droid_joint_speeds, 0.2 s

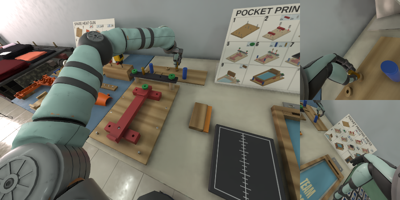R joints 108 91 -62 106 124 -89 51, 540 -272 1085, 0 0 -100, 94 34 0, 81, tips 13 -10 103, 18 89 104, 3 90 105. L joints 113 60 -111 61 116 -47 38, 739 311 900, -1 0 -100, -100 0 1, 7, tips 13 -29 105, 20 -49 105, 5 -48 105. Torso joints 144. Base. Head 36 35. Camera 202 52 1252, 49 49 -72, 57 -81 -16

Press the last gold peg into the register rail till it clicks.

[0.00, 0.00, 0.00, 0.00, 0.00, 0.00, 0.00, 0.00, 0.000, 0.000, 0.000, 0.000, 0.000, 0.000, 0.000, 0.000, 0.000, 0.05, 0.01, 0.03, -0.02, 0.05, -0.09, -0.02, 1.00, 0.001, -0.006, -0.003, -0.002, 0.010, -0.002, -0.001, 0.008, -0.004, 0.000, 0.000, 0.000, 0.00, 0.00, 0.00]
